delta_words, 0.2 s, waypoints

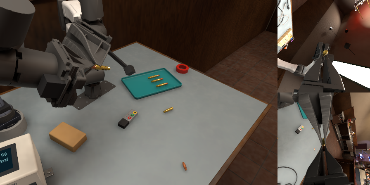R -94 219 360, 69 48 54, 48 -86 16, 7. L -77 232 384, -2 -15 -99, 52 -85 11, 9. Camera 527, 3 62 78, 100 -5 0

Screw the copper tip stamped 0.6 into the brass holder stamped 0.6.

R right 1 up 1 tipaway 12 cw 9 tipleft 12 close 4 L close 5
